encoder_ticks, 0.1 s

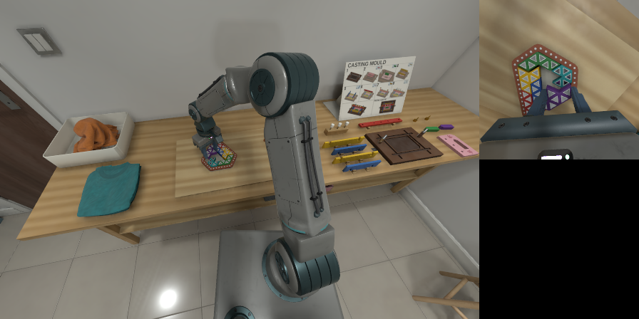R joints -16 33 24 101 -17 50 1, 488 285 72, 0 0 -100, -72 69 0, 47. Torso joints 427. Camera -1 152 651, 61 1 -79, 1 -100 0
1865,2427,2316,3193,1858,2614,2057,47,427

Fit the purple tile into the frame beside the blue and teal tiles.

1848,2444,2303,3182,1865,2604,2107,42,427
